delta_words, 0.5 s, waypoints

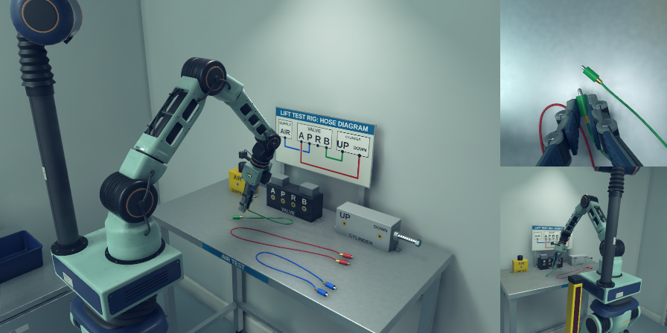R -30 659 1366, -29 94 19, 53 0 85, 12. Base. Camera 738, -1 35 94, 100 2 0

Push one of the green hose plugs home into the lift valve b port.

R right 51 up 7 near 16 cw 40 tipleft 1 close 12 B500500500
